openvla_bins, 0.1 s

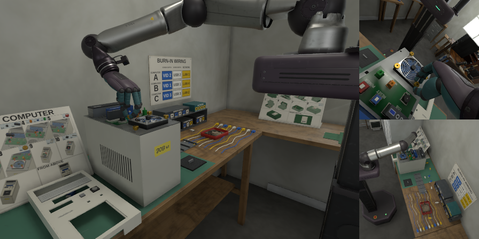R -159 -19 627, 1 97 26, 88 12 -47, 14, tips 14 30 124, 23 58 125, 6 60 125, -10 43 56, -22 42 51. Base. Camera 422, 0 -97 -26

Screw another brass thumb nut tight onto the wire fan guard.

127 127 127 128 87 116 60 129 128 129 128 128 129 128 128 128 128 127 131 128 128 129 128 128 128
